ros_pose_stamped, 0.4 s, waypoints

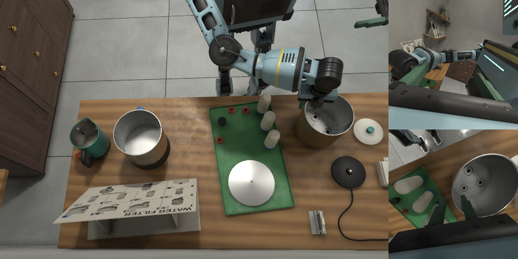R 481 85 185, 1 1 -100, 29 96 1, 37. L 324 181 470, -7 -99 -9, -99 6 12, 110. Base. Camera 869 -331 1148, -37 1 -93, 18 98 -6
right_pose: {position: {x: 0.4808, y: 0.0849, z: 0.1848}, orientation: {x: 0.146, y: 0.989, z: 0.004, w: 0.004}}
right_gripper: {position: 0.0366}
left_pose: {position: {x: 0.3237, y: 0.1814, z: 0.4701}, orientation: {x: 0.536, y: -0.508, z: 0.428, w: 0.521}}
left_gripper: {position: 0.1100}
base: {forward: 0.0000, left: 0.0000, turn_left: 0.000}

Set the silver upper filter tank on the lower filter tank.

right_pose: {position: {x: 0.4853, y: 0.0799, z: 0.1162}, orientation: {x: 0.150, y: 0.989, z: 0.003, w: -0.002}}
left_pose: {position: {x: 0.3237, y: 0.1813, z: 0.4702}, orientation: {x: 0.536, y: -0.508, z: 0.428, w: 0.521}}
